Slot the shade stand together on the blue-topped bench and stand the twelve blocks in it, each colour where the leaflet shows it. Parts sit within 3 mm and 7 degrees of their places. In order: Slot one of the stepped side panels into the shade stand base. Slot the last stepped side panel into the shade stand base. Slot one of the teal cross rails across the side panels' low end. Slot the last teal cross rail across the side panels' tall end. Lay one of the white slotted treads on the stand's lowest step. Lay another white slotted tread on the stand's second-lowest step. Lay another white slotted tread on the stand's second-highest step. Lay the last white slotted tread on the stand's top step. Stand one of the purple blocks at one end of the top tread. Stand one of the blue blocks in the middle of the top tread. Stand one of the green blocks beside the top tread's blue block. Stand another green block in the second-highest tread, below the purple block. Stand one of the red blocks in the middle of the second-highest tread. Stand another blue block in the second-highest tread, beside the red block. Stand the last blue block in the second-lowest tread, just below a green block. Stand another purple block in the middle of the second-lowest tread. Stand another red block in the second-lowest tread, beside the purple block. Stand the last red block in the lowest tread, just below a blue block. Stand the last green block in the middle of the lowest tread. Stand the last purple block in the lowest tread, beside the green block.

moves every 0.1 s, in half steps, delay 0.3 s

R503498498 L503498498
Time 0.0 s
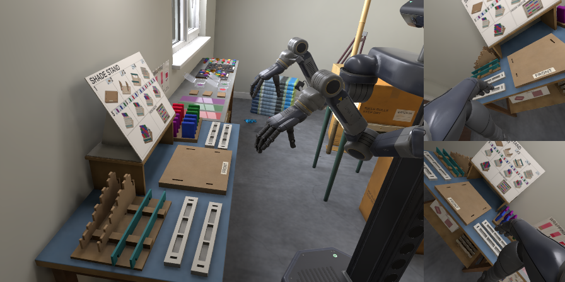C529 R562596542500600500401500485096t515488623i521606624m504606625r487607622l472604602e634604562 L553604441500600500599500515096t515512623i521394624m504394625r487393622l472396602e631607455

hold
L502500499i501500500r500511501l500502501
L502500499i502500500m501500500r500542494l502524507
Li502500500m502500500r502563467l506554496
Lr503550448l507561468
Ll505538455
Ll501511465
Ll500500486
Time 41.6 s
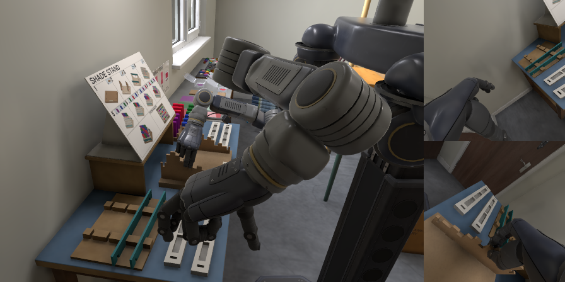C529 R483635457479598495489493401000t515539624i523553625m507553625r490541557l481536559e565609493 L500574319500600500598500483096t515512623i523394624m506394625r490459566l479461560e513530383

Rt501513496i499493498m499493497
Rt500499500i501501500m500501500l500501500
Rt500498500i503502500m500502500l500501499
Rt500498499i501503499m500503499
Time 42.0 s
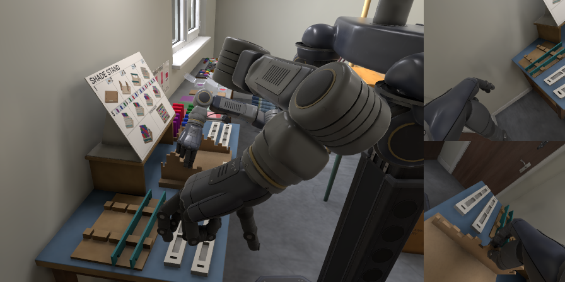C529 R483635457479598495489493401000t515538624i519553625m506553625r490541557l481535559e565609493 L500574319500600500598500483096t515512623i523394624m506394625r490459566l479461560e513530383

Rt500497500i501504500m500504500
Rt500489500i501511500m500512500r500500502l500501501
Rt500489500i501512500m500513500r500499506l500502500
Rt500492500l500502501
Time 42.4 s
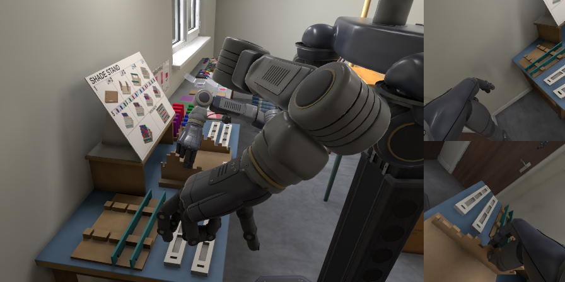C529 R483635457479598495489493401006t515535624i522556625m506556625r490542557l480536559e565609493 L499574319500600500598500483096t515512623i523394624m506394625r490459566l479461560e513530383

Rm500504500
Rr500500502l500501500
Rr500500502l500501500
R502496499r500500502l500501500
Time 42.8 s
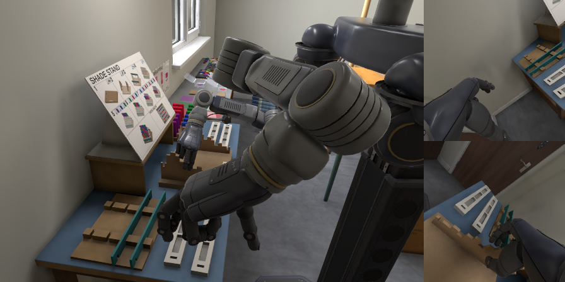C529 R483635457479598495489493401029t515525624i523568625m506569625r490541562l479537559e565609493 L500574319500600500598500483096t515512623i523394624m506394625r490459566l479461560e513530383

R503484500r500500502
R503468500r500500502
R502454499
R502446499
R502448499
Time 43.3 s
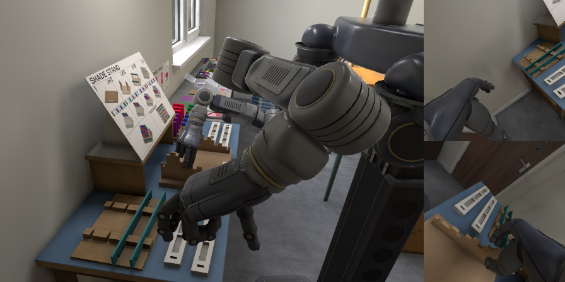C529 R483633457479598495489493401030t515524624i524569625m506569625r490540565l479539560e564609493 L500574319500600500598500483096t515512623i523394624m506394625r490459566l479461560e513530383

R502458499
R502476499
hold
hold
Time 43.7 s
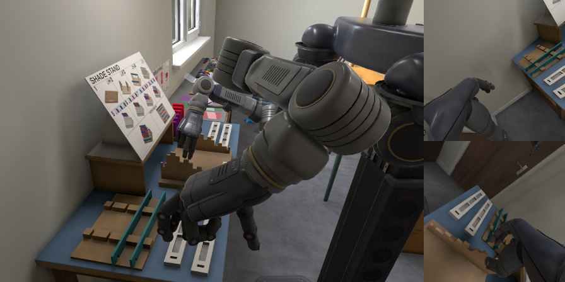C529 R483623457479598495489493401030t515524624i524569625m506569625r490540566l479539560e561606497 L500574319500600500598500483096t515512623i523394624m506394625r490459566l479461560e513530383

hold
B496494495
B488482486
B479470477
B473461471
